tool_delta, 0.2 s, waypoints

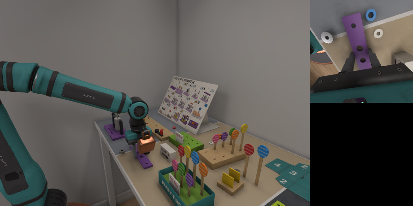R -85 468 696, 0 100 0, 90 0 44, 39. Base. Camera 1281, -1 31 95, 100 4 0

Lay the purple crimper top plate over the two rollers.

R502500462500500500493
